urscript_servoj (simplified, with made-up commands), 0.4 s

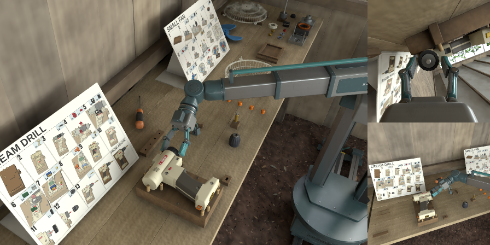R joints 60 82 158 158 67 -67 113, 643 -634 78, 90 14 -41, 1 94 34, 58. Torso joints 607. Base. Camera 1345 -275 920, -67 -31 -67, -46 89 5
servoj([1.0429, 1.4340, 0.158, 0.158, 1.1728, -1.1714, 1.9780])
rq_move(101)
set_torso([0.607])
set_base([0.000, 0.000, 0.0000])

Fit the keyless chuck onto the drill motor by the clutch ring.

servoj([1.0666, 1.4753, 0.147, 0.147, 1.0669, -1.2184, 1.9675])
